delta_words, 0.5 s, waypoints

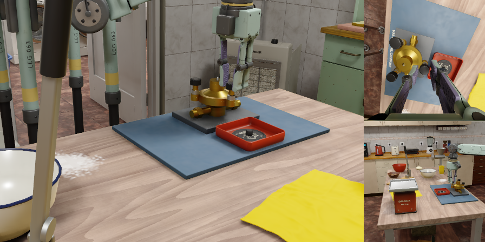R 111 258 913, 0 100 0, 77 0 -64, 28. Camera 371, 1 36 93, 100 -2 0

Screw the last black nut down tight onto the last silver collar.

R up 1 ccw 6 close 11
